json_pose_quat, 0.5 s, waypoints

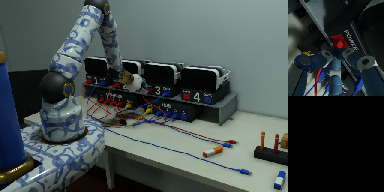R 650 82 138, 81 0 -58, 29 -86 41, 0, tips 0 -7 148, 5 4 148, -7 2 149. Base. Camera -521 -792 612, 75 57 -33, 58 -81 -6
{"arm": {"position": [0.650, 0.082, 0.138], "rotation": [0.119, 0.859, 0.232, 0.441], "gripper": 0.000, "thumb": [0.000, -0.007, 0.148], "index": [0.005, 0.004, 0.148], "middle": [-0.007, 0.002, 0.149]}, "base": [0.000, 0.000, 0.000]}

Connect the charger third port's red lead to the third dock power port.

{"arm": {"position": [0.639, 0.082, 0.145], "rotation": [0.123, 0.857, 0.232, 0.442], "gripper": 0.002, "thumb": [0.000, -0.009, 0.147], "index": [0.008, 0.004, 0.147], "middle": [-0.008, 0.004, 0.147]}}
